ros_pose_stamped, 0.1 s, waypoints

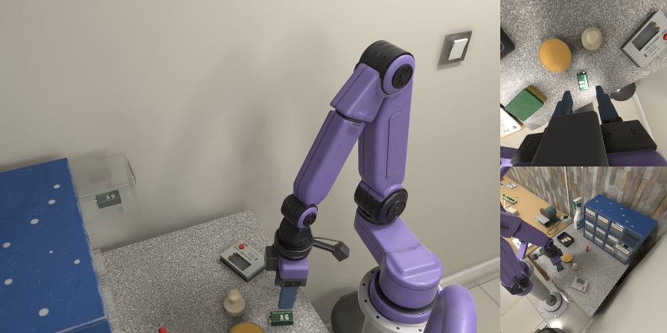R 218 57 93, 6 2 -100, 43 -90 1, 46. Camera 62 661 878, 28 -74 -61, -93 -36 1
pose: {position: {x: 0.2179, y: 0.0571, z: 0.0930}, orientation: {x: -0.974, y: -0.222, z: -0.034, w: 0.004}}
gripper: {position: 0.0457}

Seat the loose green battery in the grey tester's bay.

pose: {position: {x: 0.2165, y: 0.0575, z: 0.0817}, orientation: {x: -0.975, y: -0.220, z: -0.038, w: 0.009}}
